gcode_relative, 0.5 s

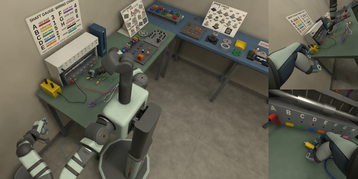R 609 -279 859, 20 47 -86, 92 -40 -1, 5, tips 14 26 91, 15 51 92, 5 37 63, -8 34 56. L 392 302 1100, 4 -41 -91, -67 67 -33, 14, tips 14 -21 90, 14 -58 92, 5 -37 62, -8 -34 56. Base. Camera -226 475 2106, 27 -56 -79, -85 -53 8

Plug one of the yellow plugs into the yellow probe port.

T1 G91 G1 X0.5 Y0.1 Z21.6 A0.0 B0.0 C0.0 S0.0
T1 M100 (thumb) 1.0 10.2 -4.3
T1 M100 (index) 2.5 -10.3 -5.8
T1 M100 (middle) 0.0 0.0 -3.3
T1 M100 (ring) 0.2 -0.2 -2.3
T2 G91 G1 X0.0 Y0.0 Z0.0 A0.0 B0.0 C0.0 S13.3
